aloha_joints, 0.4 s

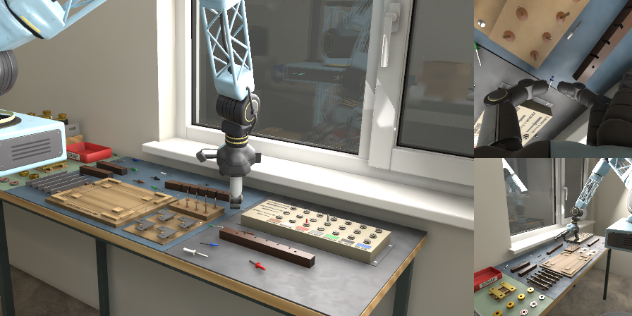R joints 55 50 29 117 -34 15 -39, 602 -251 31, 19 14 -97, 79 57 24, 15, tips 0 -20 158, 30 125 157, 0 18 160, -30 125 157. Torso joints 513. Camera -449 -945 509, 80 53 -27, 55 -83 2
[0.952, 0.867, 0.504, 2.039, -0.592, 0.266, -0.683, 0.10, 0.000, -0.020, 0.158, 0.030, 0.125, 0.157, 0.000, 0.018, 0.160, -0.030, 0.125, 0.157, 0.513]

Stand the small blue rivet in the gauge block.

[0.922, 0.905, 0.471, 2.022, -0.606, 0.236, -0.680, 0.10, 0.000, -0.020, 0.158, 0.030, 0.125, 0.157, 0.000, 0.018, 0.160, -0.030, 0.125, 0.157, 0.513]
